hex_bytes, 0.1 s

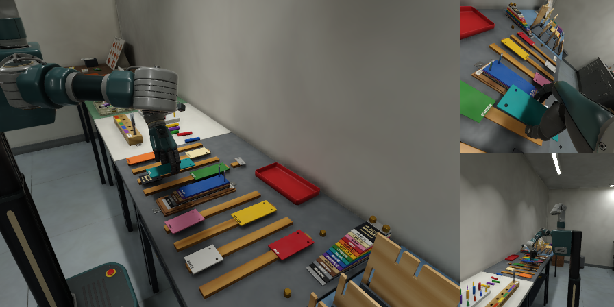R -202 498 834, 0 100 -1, 51 -1 -86, 56, tips 15 10 125, 24 81 125, 7 82 126, -10 40 64, -21 39 58. Base. Camera 598, 0 47 88, 100 0 0

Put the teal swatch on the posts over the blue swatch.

8C08D87EC800800800727800800800800800800800800800800800800800800800800800800
